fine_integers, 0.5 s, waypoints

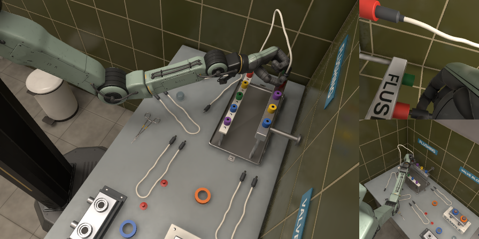R 931 13 1081, 79 -52 -33, 60 76 23, 0, tips 19 42 127, 25 67 131, 8 54 76, -14 52 68. Base. Camera 521 -584 1770, 4 55 -83, 100 -7 0
93099,1334,108116,7715,17493,-2319,0,1895,4218,12718,2509,6747,13060,779,5370,7596,-1365,5205,6755,0,0,0

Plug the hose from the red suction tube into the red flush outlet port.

92800,468,105217,7697,17584,-2385,0,2691,7052,11014,3080,3824,10942,777,5320,7668,-1364,5210,6751,2,0,2
